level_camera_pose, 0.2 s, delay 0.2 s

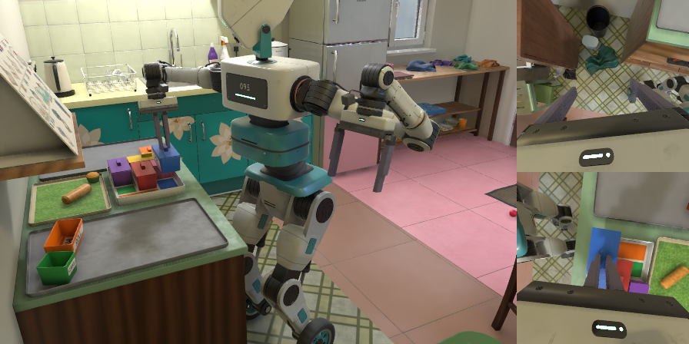R -343 511 1475, 11 97 -24, -91 0 -40, 13. L 234 453 1019, -19 97 -18, -68 0 73, 128. Base. Camera 675, -1 39 92, 100 2 0
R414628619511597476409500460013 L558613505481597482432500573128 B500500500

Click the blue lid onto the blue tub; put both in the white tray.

R414640619510597476408500460000
